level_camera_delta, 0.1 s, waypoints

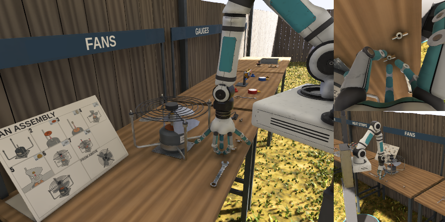R 206 499 841, 0 100 0, -19 0 -98, 29, tips 0 -23 147, 113 -36 129, 13 18 146, -13 18 147, -109 -35 133. Base. Camera 526, -2 35 94, 100 6 0

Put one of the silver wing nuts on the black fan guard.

R500510500500500500492t500505500i500500500m497496500r503495500l497499497 B501500500
